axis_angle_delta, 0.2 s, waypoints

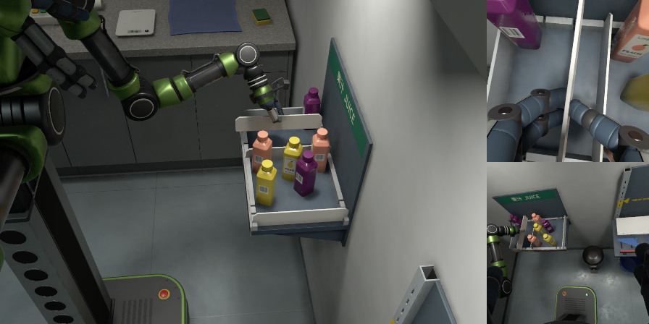R 219 -249 1704, 63 20 -75, 11 -98 -17, 126, tips 0 -75 146, 12 74 147, -12 74 147. L 611 294 1063, 43 8 -90, 2 -100 -8, 0, tips 0 7 144, 12 -7 146, -12 -7 146. Base. Camera 400 -858 2090, 6 68 -73, 100 -9 0

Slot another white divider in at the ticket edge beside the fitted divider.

right position: 0.0 0.0 0.0; rotation: -0.65 -0.75 0.14 0.1
left position: 2.3 0.9 -4.6; rotation: 0.50 0.04 0.87 0.5; thumb: 0.0 -2.7 -1.6; index: 0.0 2.5 -1.4; middle: 0.0 2.3 -1.3
